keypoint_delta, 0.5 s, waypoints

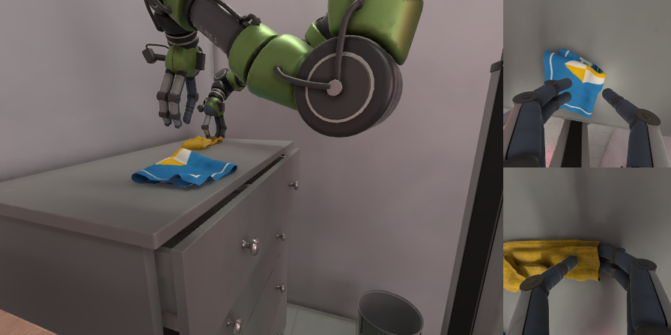R -149 129 989, -5 99 -9, 50 10 86, 30, tips 0 -23 145, 12 24 146, -12 24 146. L -152 27 559, -16 98 6, 22 -2 98, 45, tips 0 31 146, 12 -30 147, -12 -31 147. Base. Camera 328, 0 24 97, 100 2 0

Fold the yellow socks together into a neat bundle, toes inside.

R498504496508500511493498486t500509500i500493501m500493500 L500500500501500504499500496t500500500i500500500m500500500 B500500500
